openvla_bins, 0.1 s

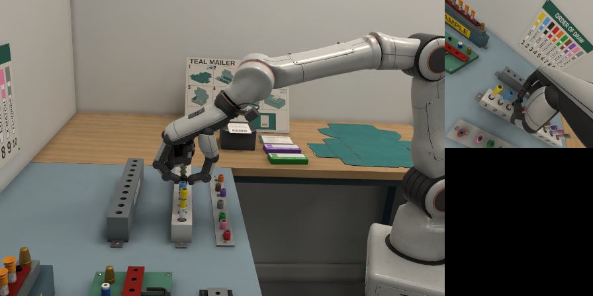R -90 82 1005, -12 94 33, -99 -9 -11, 5, tips 24 48 155, 26 83 156, 9 64 89, -15 61 79, -32 59 72. Camera 514, 6 -94 -33

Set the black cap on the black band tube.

129 127 128 128 128 128 16 128 127 128 128 128 128 128 128 128 128 128 128 128 128 128
